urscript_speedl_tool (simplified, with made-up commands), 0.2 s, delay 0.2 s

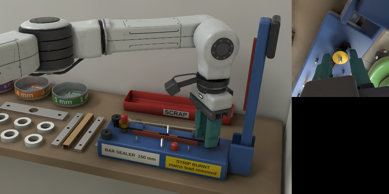R 148 538 815, 0 100 0, 39 0 -92, 33. Camera 618, 1 48 88, 100 -3 0

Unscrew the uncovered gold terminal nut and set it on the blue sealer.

speedl(in_tool([0.005, -0.015, 0.001, 0.00, 0.00, 2.19]), a=5)
rq_move(174)
